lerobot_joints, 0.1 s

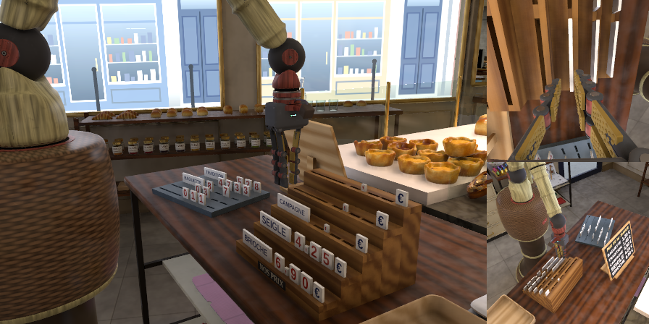R joints 31 22 36 86 0 35 -114, 526 -297 183, 0 -1 -100, -99 12 0, 21. Torso joints 372. Base. Camera -116 -1021 473, 56 79 -25, 81 -58 -2
{"j1.pos": 30.8, "j2.pos": 21.9, "j3.pos": 36.4, "j4.pos": 85.7, "j5.pos": -0.3, "j6.pos": 35.4, "j7.pos": -113.7, "grip.pos": 16, "t1.pos": 371.9, "forward.pos": 0.0, "left.pos": 0.0, "turn_left.pos": 0.0}

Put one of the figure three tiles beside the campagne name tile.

{"j1.pos": 25.5, "j2.pos": 21.2, "j3.pos": 37.1, "j4.pos": 86.7, "j5.pos": -0.3, "j6.pos": 34.5, "j7.pos": -110.4, "grip.pos": 16, "t1.pos": 371.8, "forward.pos": 0.2, "left.pos": -0.1, "turn_left.pos": 0.0}
